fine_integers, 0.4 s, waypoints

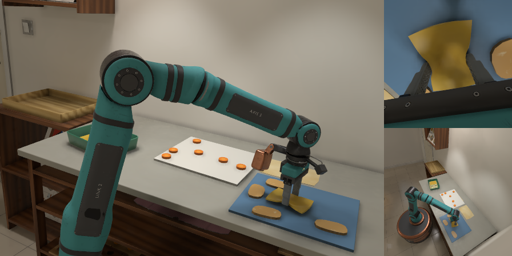R 482 -504 34, 0 0 -100, -97 26 0, 67. Camera -574 -574 600, 87 35 -33, 40 -92 7
48207,-50391,3430,19070,-24899,31,6677

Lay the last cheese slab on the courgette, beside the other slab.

48180,-50415,6166,19064,-24897,42,6192
